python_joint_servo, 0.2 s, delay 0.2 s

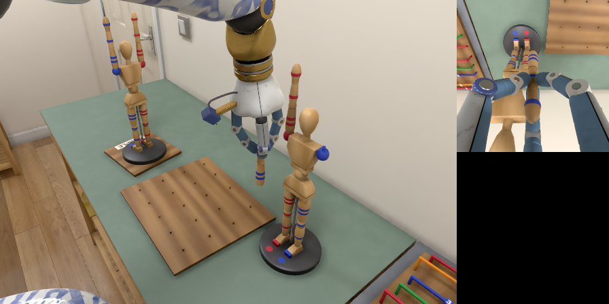R joints -16 17 -6 91 0 63 -49, 543 86 294, 16 0 -99, 50 86 8, 8, tips 0 -12 145, 10 6 146, -11 6 145. Torso joints 590. Base. Camera 204 -283 624, 48 67 -56, 81 -59 -1
arm.servo_j([-0.281, 0.301, -0.111, 1.597, 0.004, 1.091, -0.864])
arm.gripper.move(0.008)
arm.move_thumb(0.000, -0.012, 0.145)
arm.move_index(0.010, 0.006, 0.146)
arm.move_middle(-0.011, 0.006, 0.145)
torso.move(0.590)
base.move(0.000, 0.000, 0.000)

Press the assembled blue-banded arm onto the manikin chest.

arm.servo_j([-0.172, 0.348, -0.135, 1.273, 0.029, 1.385, -0.994])
arm.gripper.move(0.009)
arm.move_thumb(0.000, 0.007, 0.135)
arm.move_index(-0.013, -0.010, 0.128)
arm.move_middle(0.013, -0.007, 0.129)
